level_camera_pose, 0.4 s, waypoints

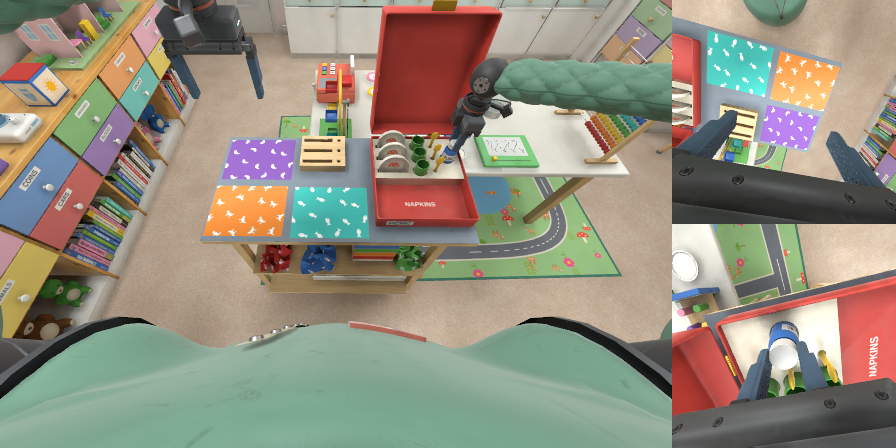R 379 587 624, -1 100 0, -1 0 -100, 32. L -203 294 449, 0 100 0, -100 0 0, 110. Base. Head 0 60. Camera 1457, 0 87 49, 100 0 0
R595647406499600500499500400032 L449574362500600500400500500110 B500500500 E500500

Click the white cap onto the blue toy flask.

R594649406499600500499500400000 L449573362
